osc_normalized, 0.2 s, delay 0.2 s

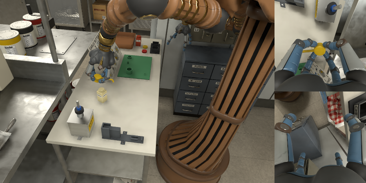R 459 -488 99, 10 1 -100, 73 -68 7, 195, tips 0 -110 179, 109 0 179, 0 109 179, -109 0 179. L 543 500 279, 24 14 -96, 17 97 18, 34, tips 0 26 177, 28 0 178, 0 -28 179, -26 0 178. Base. Camera -80 1126 926, 39 -65 -65, -84 -54 4

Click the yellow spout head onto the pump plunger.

[0.000, 0.001, 0.000, 0.000, 0.000, 0.000, -1.00, 0.000, 0.000, 0.000, 0.000, 0.000, 0.000, 0.000, 0.000, 0.000, 0.000, 0.000, 0.000, 0.000, 0.291, 0.049, -0.070, 0.131, -0.121, 0.80, 0.000, 0.000, 0.000, 0.000, 0.000, 0.000, 0.006, 0.007, -0.007, -0.005, -0.006, -0.001, 0.000, 0.000, 0.000]
